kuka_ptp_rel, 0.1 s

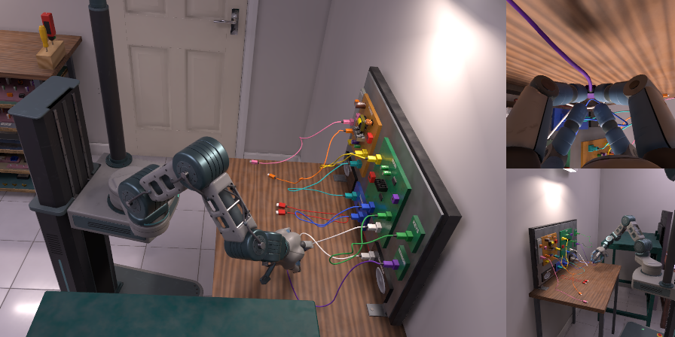R joints 50 -25 36 113 -50 21 -110, 587 -55 96, 31 64 -70, -41 75 51, 18, tips 0 -18 156, 18 0 155, 0 19 157, -19 0 157. Torso joints 581. Base. Camera 527 -918 1068, -9 78 -62, 98 18 9

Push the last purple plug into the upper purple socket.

PTP_REL {A1 -0.45, A2 0.37, A3 -4.45, A4 0.18, A5 0.05, A6 1.70, A7 4.62}
GRIP(2.9)
